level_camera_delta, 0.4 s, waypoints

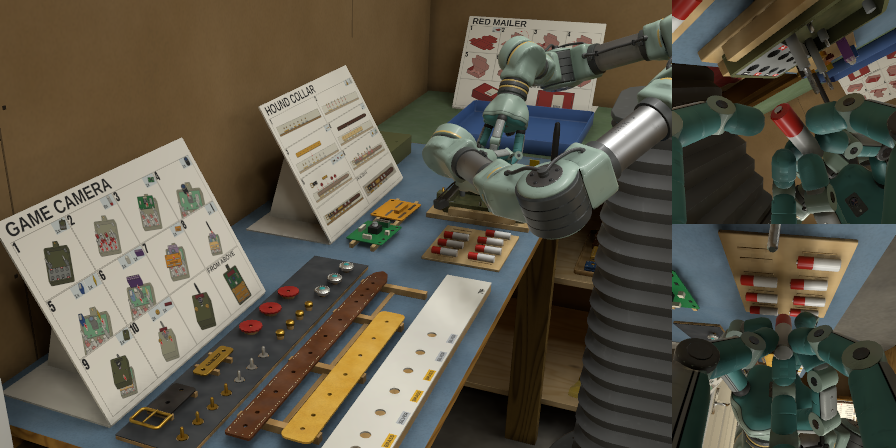R 308 526 1562, -29 81 -51, 66 -22 -72, 8, tips 0 -13 146, 10 6 146, -10 6 146. L 309 554 1547, 48 51 72, -83 0 56, 31, tips 0 25 133, 19 -12 133, -20 -12 132. Base. Camera 663, 0 38 92, 100 0 0

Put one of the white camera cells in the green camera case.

R506493509502502497492t500513494i485491490m515491491 L492492489500501501499t500499500i502500500m499499500 B500500500
